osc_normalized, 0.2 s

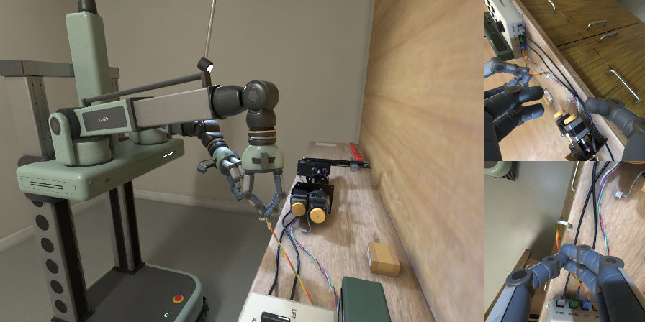R 693 -319 960, 7 -7 -100, 95 31 5, 0, tips 0 -3 145, 12 4 145, -12 5 147. L 608 -213 949, 64 -51 -58, -23 60 -77, 46, tips 0 32 129, 12 -31 131, -12 -31 131. Camera 813 -854 1224, -30 92 -27, 95 31 0

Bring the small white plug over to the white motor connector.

[0.023, 0.006, 0.022, -0.043, 0.035, 0.198, 1.00, 0.000, 0.000, 0.000, 0.000, 0.000, 0.000, 0.000, 0.000, 0.000, 0.098, -0.090, -0.006, 0.242, -0.202, -0.288, 0.27, 0.000, 0.000, 0.000, 0.000, 0.000, 0.000, 0.000, 0.000, 0.000]
